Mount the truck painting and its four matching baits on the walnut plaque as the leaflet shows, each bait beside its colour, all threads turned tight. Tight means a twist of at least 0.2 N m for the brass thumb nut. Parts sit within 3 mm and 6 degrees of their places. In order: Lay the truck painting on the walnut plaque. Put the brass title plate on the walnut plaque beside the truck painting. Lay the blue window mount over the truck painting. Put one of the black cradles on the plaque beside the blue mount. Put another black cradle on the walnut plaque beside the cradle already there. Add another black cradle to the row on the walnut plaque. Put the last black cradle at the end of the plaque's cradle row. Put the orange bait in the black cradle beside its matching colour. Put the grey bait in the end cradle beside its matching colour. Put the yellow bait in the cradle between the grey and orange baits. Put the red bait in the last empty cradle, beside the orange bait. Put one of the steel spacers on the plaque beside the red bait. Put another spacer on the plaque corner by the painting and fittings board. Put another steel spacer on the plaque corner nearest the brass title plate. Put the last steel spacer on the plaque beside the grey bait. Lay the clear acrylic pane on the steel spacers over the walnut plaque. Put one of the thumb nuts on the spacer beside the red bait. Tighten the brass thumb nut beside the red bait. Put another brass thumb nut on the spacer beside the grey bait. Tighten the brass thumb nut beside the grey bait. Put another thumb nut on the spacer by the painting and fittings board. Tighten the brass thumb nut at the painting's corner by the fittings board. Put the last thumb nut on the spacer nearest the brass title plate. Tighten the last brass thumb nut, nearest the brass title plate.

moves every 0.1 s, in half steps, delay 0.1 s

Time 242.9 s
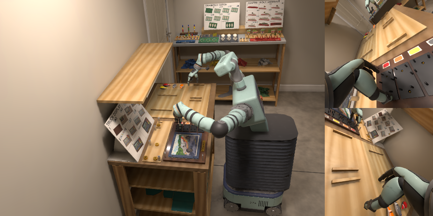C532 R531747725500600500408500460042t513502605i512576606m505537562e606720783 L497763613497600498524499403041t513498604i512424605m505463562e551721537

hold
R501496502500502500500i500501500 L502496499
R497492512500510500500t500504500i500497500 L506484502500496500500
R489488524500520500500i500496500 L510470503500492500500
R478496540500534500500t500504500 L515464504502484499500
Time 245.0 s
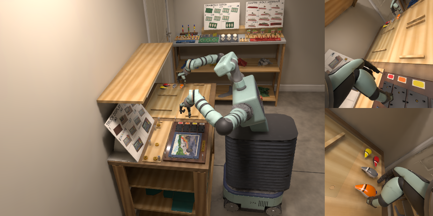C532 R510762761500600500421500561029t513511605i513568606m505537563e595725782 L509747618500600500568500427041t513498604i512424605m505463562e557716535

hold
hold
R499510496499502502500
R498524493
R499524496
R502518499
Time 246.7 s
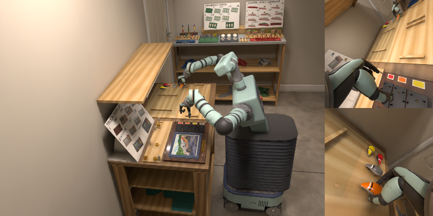C532 R510768760500600500422500562019t513517605i512560606m505537563e595727782 L509747618500600500568500427041t513498604i512424605m505463562e556716535

Rt500505499i501494498m500500499
R502496499t500507499i501492498m500500497
R502486499t500509498i501491498
R502476501m500500497
R502468501m500500497
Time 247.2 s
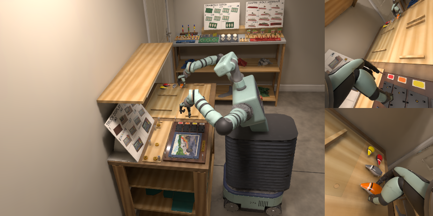C532 R510766760500600500421500562018t513517604i513559605m505537560e595726782 L509747618500600500568500427041t513498604i512424605m505463562e556716535

R502466501
R501470498
R502478499m500500497
R502486499
hold
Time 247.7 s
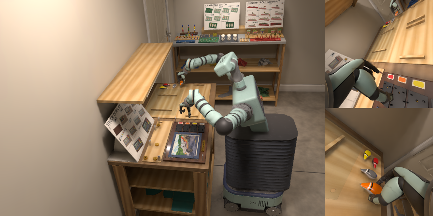C532 R510760760500600500421500562018t513517604i513559605m505537556e594725782 L509747618500600500568500427041t513498604i512424605m505463562e556716535

hold
hold
B500502500
B498509500
B496520500
R502492492502500501500 B495530500
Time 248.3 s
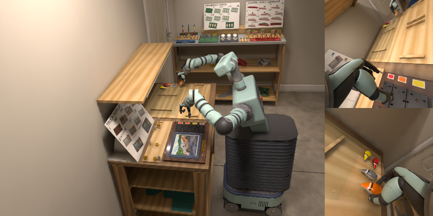C532 R510760758500600499422500562018t513517604i513559605m505537555e594725777 L509747616500600499568500427041t513498604i512424605m505463562e556716531

B494538501
B492546501
B491553501
B490559501
B489563501
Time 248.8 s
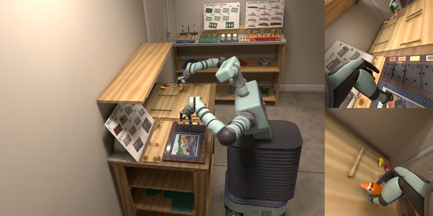C532 R508760732500600500421500562018t513517604i513559605m505537555e593725750 L508747590500600500568500427041t513498604i512424605m506463562e556716503

B489565501
B489564501
B489563501
B490561501
B490556501
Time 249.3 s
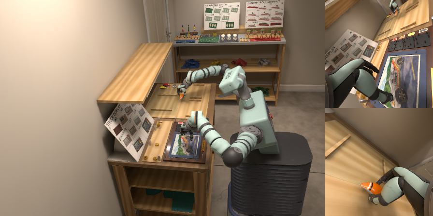C532 R507760695500600500421500561018t513517604i513559605m505537555e591725714 L507747553500600500569500427041t513498604i512424605m505463562e555716467

B491550501
B493543500
B494534500
B496524500
B498514500
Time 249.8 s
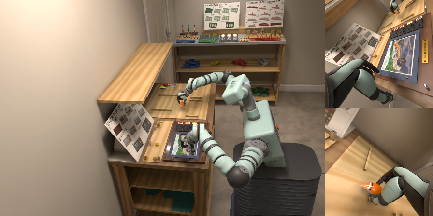C532 R506759670500600500421500561018t513517604i513559605m505537555e590725692 L506747528500600500569500427041t513498604i512424605m505463562e554716445

hold
hold
hold
hold
hold
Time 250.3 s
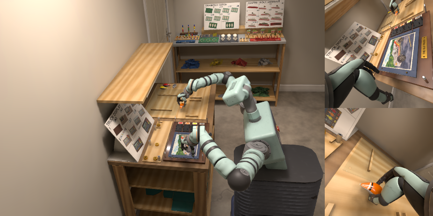C532 R506760669500600500421500561018t513517604i513559605m505537555e590725691 L506747527500600500569500427041t513498604i512424605m505463562e554716444

R502486484
R504478472
R506480450
R506484427499498502500
R506488412
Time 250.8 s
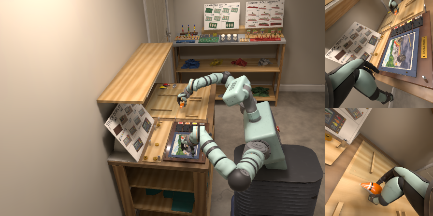C532 R506756660499600500421499561018t513517604i513559605m505537555e585723689 L506747526500600500569500427041t513498604i512424605m506463562e554716444

R508494405t502508499m500501499
R507496400499500502500
R507496400
R508494407500498500500
R508496413500498500500
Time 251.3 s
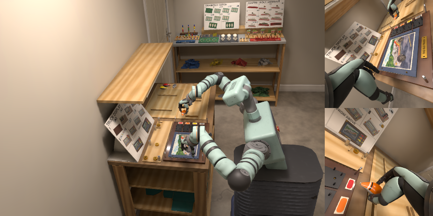C532 R507755633498600500421498561018t514517605i513559605m505538554e570718679 L506747526500600500569500427041t513498604i512424605m505463562e554716444

R507498423499498502500
R506500433t499508499
R507504446
R506508456
R504510470
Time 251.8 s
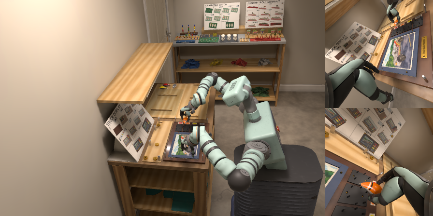C532 R509757614497600501420497560018t513517605i513559605m505538554e560713668 L506747526500600500569500427041t513498604i512424605m505463562e554716444

R503510482
R502506492
hold
hold
hold
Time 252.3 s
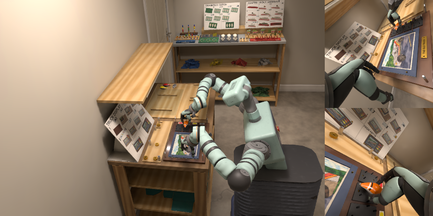C532 R509759611497600500420497560018t513517605i513559605m505538554e558713666 L506747526500600500569500427041t513498604i512424605m505463562e554716444

hold
hold
hold
R503496503
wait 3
R504502501501498504500
R504506501502496507500
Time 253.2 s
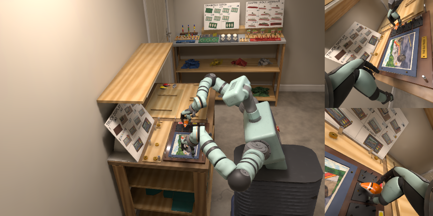C532 R509759611497600500420497560018t513517605i513559605m505538554e558714666 L506747526500600500569500427041t513498604i512424605m505463562e554716444

R502508501
R502510501
R504512501
R504512501
R502510501
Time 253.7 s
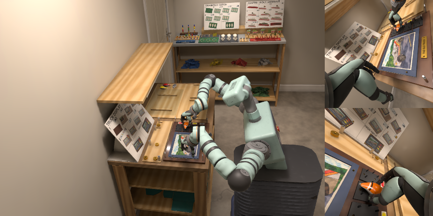C532 R509763611494600501419494558018t513517605i513559605m505538554e558716667 L506747526500600500569500427041t513498604i512424605m505463562e554716444

R502508501
hold
hold
hold
R505498497498500499500
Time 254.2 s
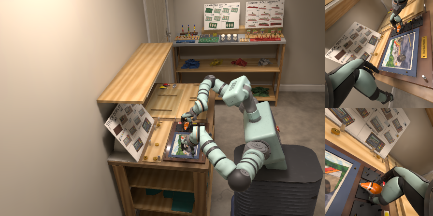C532 R509764611494600501419495558018t513517605i513559605m505538554e557717667 L506747526500600500569500427041t513498604i512424605m505463562e554716444

R507498496497500497500
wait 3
Rt500504499i501496499
Rt500499500i500499500
Ri500501500
Rt500498500i500501500
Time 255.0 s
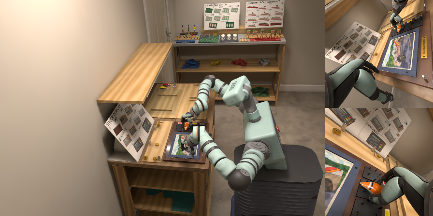C532 R510764611496600500419496558020t513517605i512561606m505538554e557717667 L506747526500600500569500427041t513498604i512424605m506463562e554716444

Rt500498500i500502500
Rt500497500i500502500
Rt500496500i501505500m500499503
Ri501504500m500499505
Ri500502500m500499506
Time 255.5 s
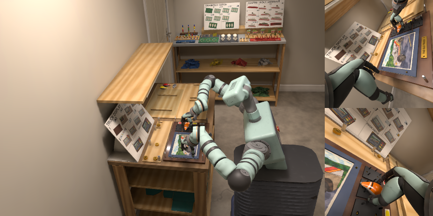C532 R510764610496600500419496558026t513513605i513566606m505537557e557717667 L506747526500600500569500427041t513498604i512424605m505463562e554716444

Rm500500505
R502494501t499500500
R502486501m500500502
R504478501
R504474501
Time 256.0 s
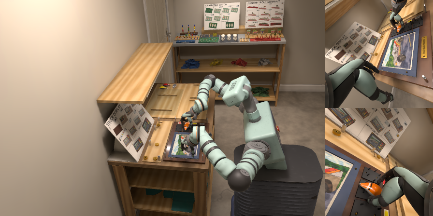C532 R510762611495600500419496558026t512512605i512566606m505537562e558715667 L506747526500600500569500427041t513498604i512424605m505463562e554716444

R502476501
R502482501
R502488501
hold
hold
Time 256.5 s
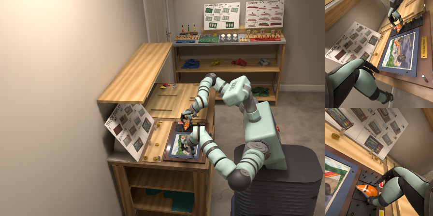C532 R510759610496600500419497558026t512513605i512566606m505536562e559713666 L506747526500600500569500427041t513498604i512424605m505463562e554716444

hold
R504486516 L501496496
R505478535500502500500e517508521 L500496492
R504480559500506500500e531512538 L503496490
R504486582501506498500e544522552 L501498490
R506492597501506498500e553526555 L500496492
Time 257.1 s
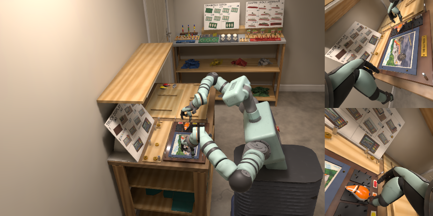C532 R510755620496600500420497560026t512513605i512566606m505536562e566715675 L505747524500600500569500427041t513498604i512424605m505463562e556716443

R505498607500508500500 L500496492
R504498609500510500500 L499496487
R505498607501508498500 L501498484
R505496607502508499500 L501498484
R503496607502510501500 L499496483
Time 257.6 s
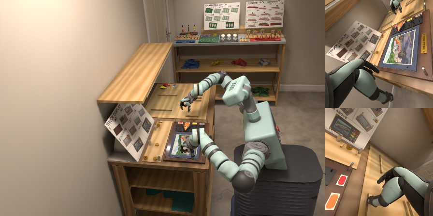C532 R511755650497600500425498566026t512513605i512566606m505536562e585721688 L505747521500600500569500427041t513498604i512424605m505463562e559717441

R503498607500508500500 L499496483
R505498607501508498500 L499498483500498500500
R505498607501508498500 L500498485
R505498607502508501500 L499496487
R505498607502508501500 L499496489
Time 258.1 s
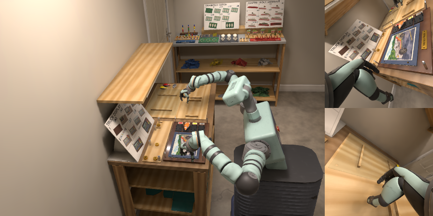C532 R511755680499600500430499572026t512513605i512566606m505536562e599723692 L504747516500600500569500428041t513498604i512424605m506463562e562718440

R503498607500510500500 L499498487
R504498603500510500500 L499498487
R504498597502508501500 L501496488
R502498588502506501500 L501496490
R503500576502506501500 L500498492
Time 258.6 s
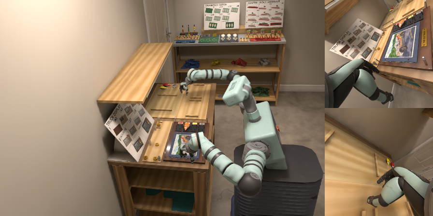C532 R512755709499600500436500577026t512513605i512566606m505536562e602724693 L504747513500600500569500428041t513498604i512424605m505463562e564718439

R503504561502506501500 L500498494
R501508548 L502498494
R501512532500502500500 L502498492
R501512519500502500500 L502496492
R500508506 L502496494
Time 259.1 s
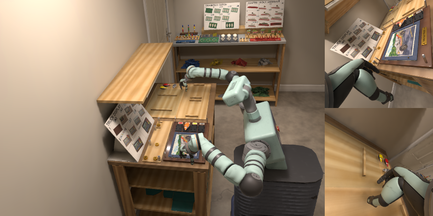C532 R513758724500600500439500579026t512513605i512566606m505536562e601725693 L503747511500600500569500428041t513498604i512424605m505463562e565718438

R502500501
R502496499
hold
hold
hold
R501496496
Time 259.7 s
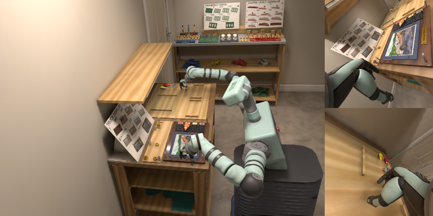C532 R513759724500600500439500579026t512513605i512566606m505536562e601726693 L503747511500600500569500428041t513498604i512424605m505463562e565718438

hold
hold
hold
B499498501
B498490505
L504496499 B496479510
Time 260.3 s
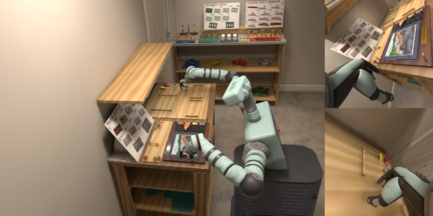C532 R512759724500600500439500579026t512513605i512566606m505536562e600726695 L504747511500600500570500428041t513498604i512424605m505463562e567718440

B494468514
B492458518
B491450522
B490444525
B490440527
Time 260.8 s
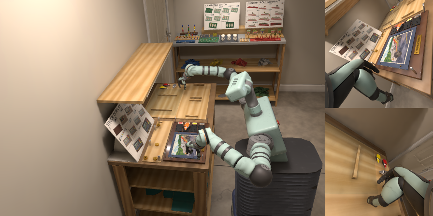C532 R509759737500600500434500575026t512513605i512566606m505536562e599726715 L515747523500600500574500433041t513498604i512424605m505463562e585718458

B489438528
B489437529
B490439528
B490442525
B490448523
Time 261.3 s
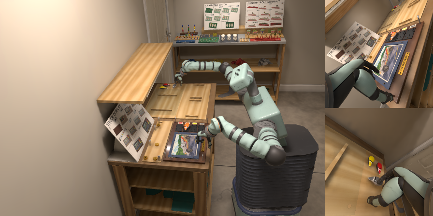C532 R502759755500600500426500567026t512513605i512566606m505536562e593726743 L531747544500600500581500441041t513498604i512424605m506463562e607718486

B492456520
B494465515
R500494492 B495476511
B497487506
hold
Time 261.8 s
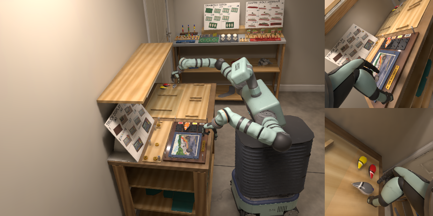C532 R497760765500600500422500562026t512513605i512566606m505536562e590726756 L539747556500600500585500447041t513498604i512424605m505463562e617718500

hold
hold
hold
hold
hold
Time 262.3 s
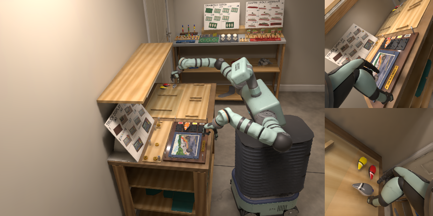C532 R497759765500600500422500562026t512513605i512566606m505536562e590726756 L539747556500600500585500447041t513498604i512424605m506463562e617718500

hold
hold
R499486498t500498500i500502500
R495482496
R493498494
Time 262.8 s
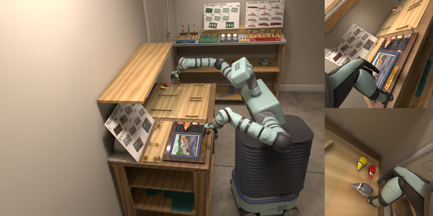C532 R497758765500600500422500562027t512512605i512567606m505536562e589726756 L539747556500600500585500447041t513498604i512424605m505463562e617718500

R493516494
R497520497
R501516498500498500500
R502506499
hold
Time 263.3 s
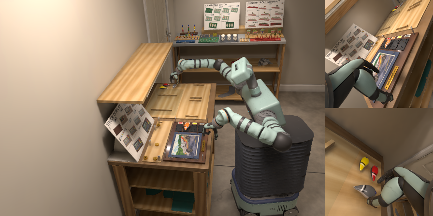C532 R495762764500600500421500562029t512511605i512568606m505536562e588727756 L539747556500600500585500447041t513498604i512424605m505463562e617718500

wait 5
R504496501
hold
hold
hold
R499512496500502500500
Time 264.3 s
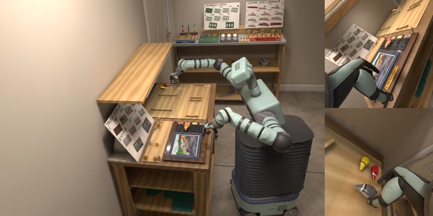C532 R495762764500600500421500562029t512511605i512568606m505536562e588727756 L539747556500600500585500447041t513498604i512424605m505463562e617718500

R498526493
R499526496
R502518499
R504508499
hold
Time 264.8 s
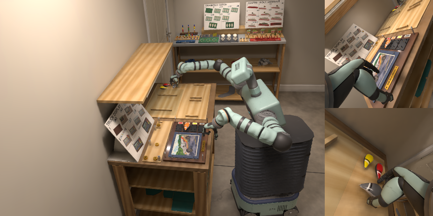C532 R495768764500600500422500562029t512511605i512568606m505536562e588728756 L539747556500600500585500447041t513498604i512424605m505463562e617718500

hold
hold
Rt500506500i500494500
hold
hold
Rt500505500i500493500
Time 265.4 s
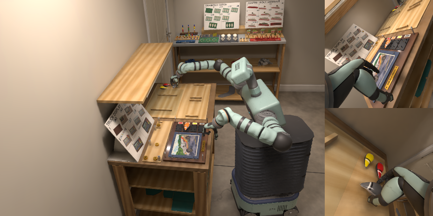C532 R495768763500600500422500562021t512516605i512563606m505536562e588728756 L539747556500600500585500447041t513498604i512424605m505463562e617718500

Rt500505500i500493500
Rt500502500i500495500
Rt501504499i501495499
Rt501507498i501492498m500500497
R502490499
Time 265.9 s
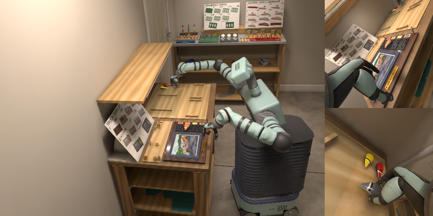C532 R495768763500600500422500562018t513517605i513559606m505536561e588728756 L539747556500600500585500447041t513498604i512424605m505463562e617718500

R502478492t500510498i501491498
R507468477m500500497
R513462454t500509499
R520466431m500500497
R525476411
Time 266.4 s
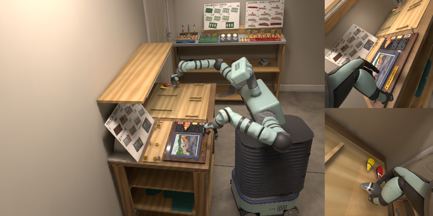C532 R497761754500600500422500562018t512517605i513558606m505537557e589726756 L539747556500600500585500447041t513498604i512424605m505463562e617718500

R526484401500500500500
R525490397m500501498
R526490395
R527490396
R527492396
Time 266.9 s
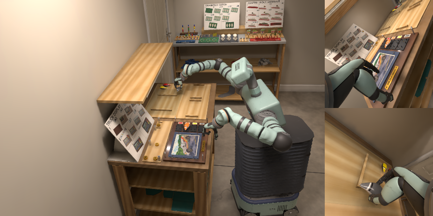C532 R504758725499600501422499563018t512517605i513558606m505538554e584725753 L539747556500600500585500447041t513498604i512424605m505463562e617718500

R527492397e456490471
R527492397
R527490397500500500500
R527490396
R526490395
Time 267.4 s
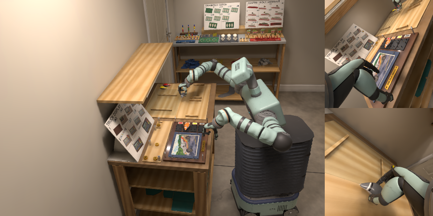C532 R511757697499600501422499563018t512517605i513558606m505538554e572721744 L539747556500600500585500447041t513498604i512424605m505463562e617718500

R527492397498498499500
R526492399
R527492397
R527490397e463454417
R529490398e477440412
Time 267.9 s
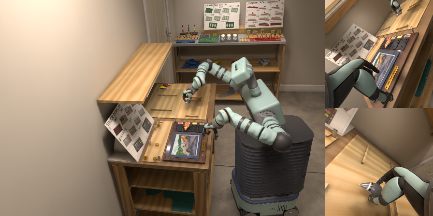C532 R517755668499600500422499562018t512517605i513558606m505538554e559711724 L539747556500600500585500447041t513498604i512424605m505463562e617718500

R528490400e484442404
R526490399499498502500e493442398
R526490399e500448396
R528490400e506458398
R526490401e509470396
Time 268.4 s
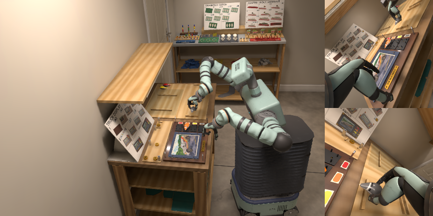C532 R524754639498600501421498562018t512517605i513558606m505538554e559694696 L539747556500600500585500447041t513498604i512424605m506463562e617718500

R525492403e507488402
R527492406e505500408
R525496413
R521500425
R517510438
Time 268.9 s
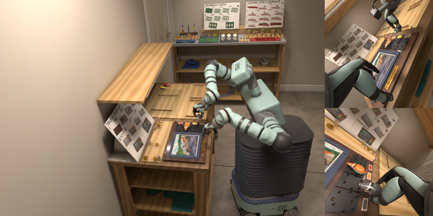C532 R531753613498600501421498562018t512517605i513558606m505538554e562692670 L539747556500600500585500447041t513498604i512424605m505463562e617718500

R513518454
R508522471
R506522485
R504514495
hold
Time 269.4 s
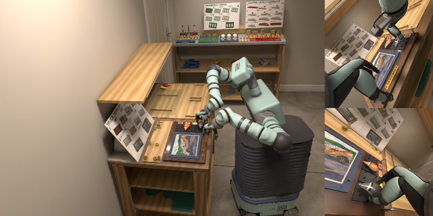C532 R532759605498600500421498562018t512517605i513558606m505538554e563696662 L539747556500600500585500447041t513498604i512424605m505463562e617718500

R503498503
hold
hold
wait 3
R501496504
hold
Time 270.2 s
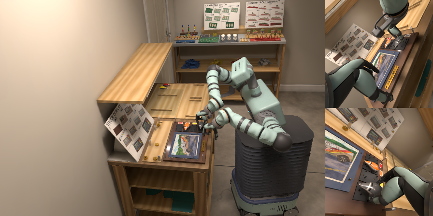C532 R532759606498600500421498561018t512517605i513558606m505538554e563696662 L539747556500600500585500447041t513498604i512424605m505463562e617718500

hold
R501498502
hold
R501498502498498499500
R500498506491494493500
R498500508487492486500e469524535
R498500506491496489500
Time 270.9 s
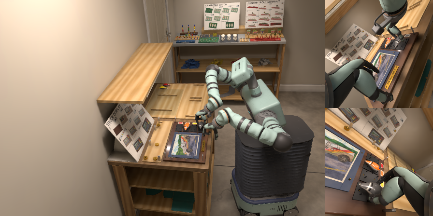C532 R532760606504600495419506558018t512517605i513558606m505538554e559698667 L539747556500600500585500447041t513498604i512424605m505463562e617718500

hold
hold
hold
hold
R501498504
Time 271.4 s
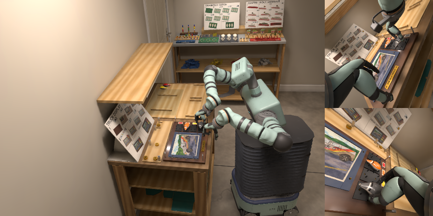C532 R532760606505600494419508558018t512517605i513558606m505538554e558698668 L540747556500600500585500447041t513498604i512424605m505463562e617718500

R501498502498500499500
R504500501497500497500
R504502501
R504506501
R504510501
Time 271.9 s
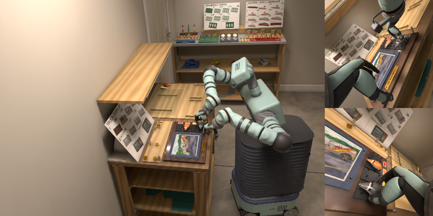C532 R532761606507599492419510558018t512517605i513558606m505538554e558699668 L539747556500600500585500447041t513498604i512424605m505463562e617718500

R501512502
R501512502
R501510502
R503506503
Rt501508499i501493499
